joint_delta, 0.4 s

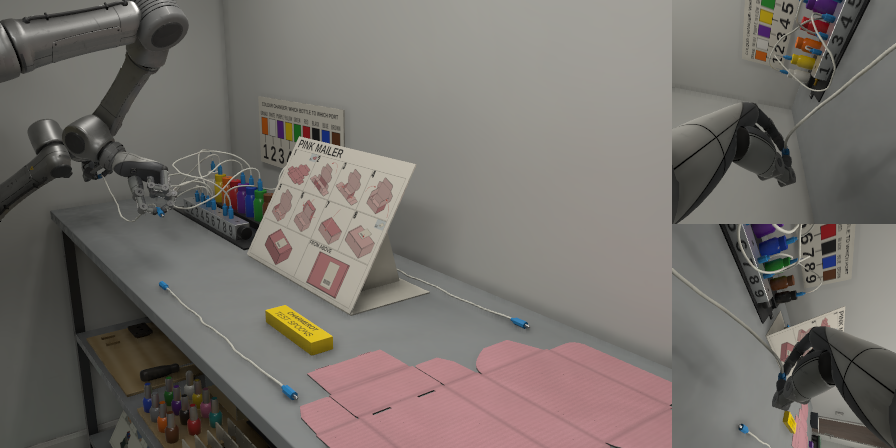R joints 105 22 -115 117 -114 98 -71, 465 -145 976, -1 -66 -75, 100 -5 3, 0, tips 18 40 122, 20 63 123, 7 48 68, -11 47 60. L joints -2 15 -26 134 -43 -90 6, 465 333 973, 18 66 -73, -97 0 -23, 0, tips 18 -40 122, 19 -63 123, 7 -48 68, -11 -47 60. Torso joints 790. Base. Camera -10 -1559 1361, 53 80 -28, 83 -56 -1

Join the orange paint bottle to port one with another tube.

R543574562529519457506500t500506498i500494498m500500500r500500500 L480492539566537593576499t500493498i501507497m500500500r500500500
